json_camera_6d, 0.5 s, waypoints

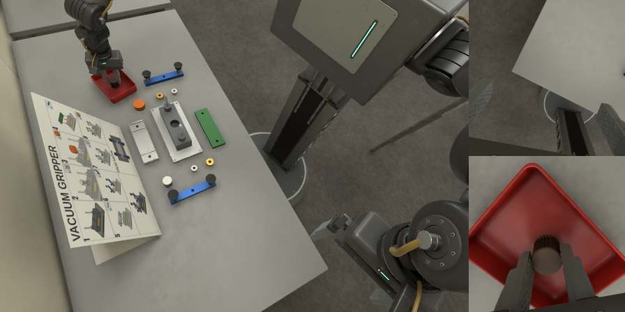R -460 -290 976, -12 43 89, -97 14 -20, 29. L 175 168 398, -12 43 89, -67 -70 25, 110. Base. Camera 840, 12 -43 -89
{"right": {"position": [-0.460, -0.290, 0.976], "rotation": [0.207, 0.891, -0.404, -0.971, 0.136, -0.198], "gripper": 0.029}, "left": {"position": [0.175, 0.168, 0.398], "rotation": [-0.728, 0.572, -0.379, -0.675, -0.696, 0.245], "gripper": 0.110}, "base": [0.000, 0.000, 0.000]}

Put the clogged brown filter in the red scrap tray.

{"right": {"position": [-0.461, -0.289, 0.978], "rotation": [0.208, 0.891, -0.404, -0.971, 0.136, -0.199], "gripper": 0.046}, "left": {"position": [0.174, 0.168, 0.398], "rotation": [-0.728, 0.572, -0.379, -0.675, -0.696, 0.245], "gripper": 0.110}, "base": [0.000, 0.000, 0.000]}
